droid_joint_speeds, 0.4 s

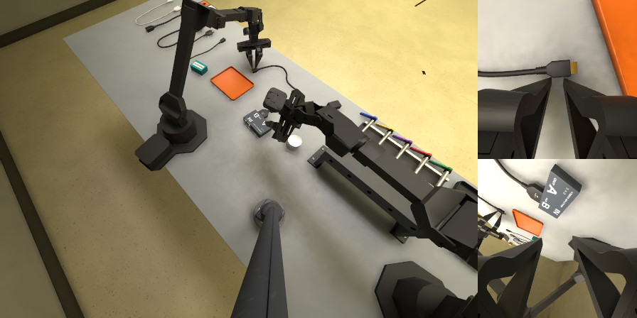R joints 73 39 57 8 40 -42, 238 183 151, 12 70 -71, -91 -21 -36, 38. L joints -2 39 73 11 79 47, 539 454 16, -17 -19 -97, -79 61 2, 15. Camera -114 36 644, 31 24 -92, 62 -79 0

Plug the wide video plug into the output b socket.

[0.00, 0.00, 0.00, 0.00, 0.00, 0.00, 0.42, 0.09, -0.13, 0.22, 0.01, -0.11, 0.06, 0.77]
